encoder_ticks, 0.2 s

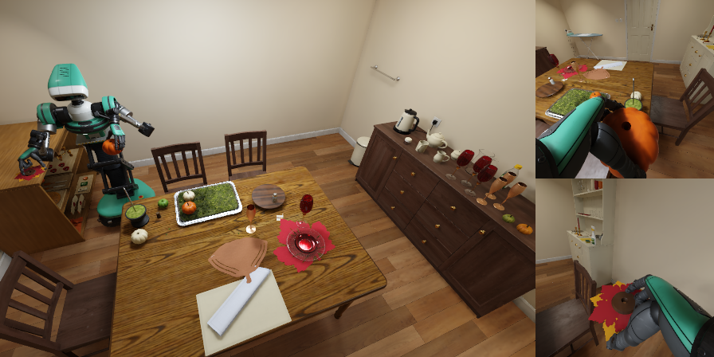R joints 53 13 -20 105 -13 -105 74, 610 -208 404, 55 13 -83, 49 -85 20, 60, tips 15 -5 124, 16 96 126, 6 45 63, -10 43 56, -22 42 51. L joints 54 43 -16 119 46 -102 75, 520 217 431, 27 -46 -84, -86 -51 0, 96, tips 15 19 120, 21 -108 123, 4 -108 125, -13 -105 122, -27 -100 105. Torso joints 295. Base. Camera 2131 622 1414, -67 31 -68, 38 92 5
2650,2190,1817,3246,1901,854,2892,60,15,-5,124,16,96,126,6,45,63,-10,43,56,-22,42,51,2667,2534,1871,3403,2575,886,2906,96,15,19,120,21,-108,123,4,-108,125,-13,-105,122,-27,-100,105,295,0,0,2048

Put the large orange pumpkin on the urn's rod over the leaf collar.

2650,2190,1816,3244,1900,855,2892,46,15,4,125,15,87,127,6,45,63,-10,43,56,-22,42,51,2668,2534,1871,3402,2576,887,2905,96,13,9,122,20,-102,125,5,-101,126,-12,-100,123,-28,-101,104,295,35,-15,2083
